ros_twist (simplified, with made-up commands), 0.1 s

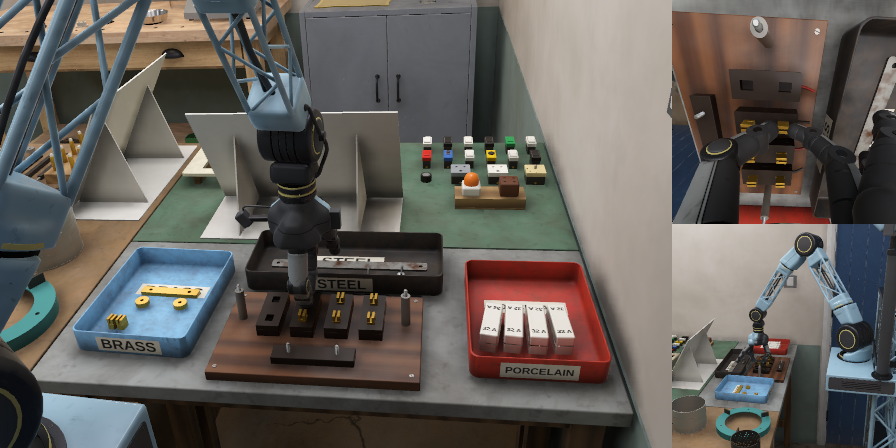R 585 -185 46, 0 0 -100, 100 6 0, 11, tips 0 -19 175, 30 116 164, 0 14 177, -30 117 163. Camera -278 -450 686, 84 20 -50, 20 -98 -6

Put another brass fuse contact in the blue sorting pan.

twist: {linear: {x: -0.001, y: -0.001, z: 0.035}, angular: {x: 0.00, y: 0.00, z: 0.00}}
gripper: {position: 0.000}
thumb: {thumb_x: 0.000, thumb_y: 0.000, thumb_z: 0.000}
index: {index_x: 0.000, index_y: -0.027, index_z: 0.015}
middle: {middle_x: 0.000, middle_y: 0.000, middle_z: 0.000}
ring: {ring_x: 0.000, ring_y: -0.022, ring_z: 0.011}
